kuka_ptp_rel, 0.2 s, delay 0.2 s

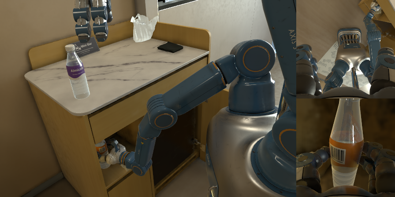R joints 4 113 -33 55 -140 75 -89, 626 -298 490, 87 -49 -1, -49 -87 0, 50, tips 0 -36 115, 15 36 117, -16 36 117. L joints -50 23 -26 63 -9 103 113, 445 55 1148, 0 0 -100, -1 -100 0, 115, tips 0 72 116, 15 -71 117, -15 -71 117. Torso joints 18. Camera 331 531 1247, 6 -86 -51, -100 -3 -8

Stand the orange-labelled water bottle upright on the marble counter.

R: PTP_REL {A1 -3.50, A2 -0.30, A3 3.47, A4 7.07, A5 1.49, A6 5.91, A7 1.26}
R: GRIP(35.1)
L: PTP_REL {A1 -0.04, A2 -0.02, A3 0.01, A4 0.15, A5 -0.02, A6 -0.12, A7 0.06}
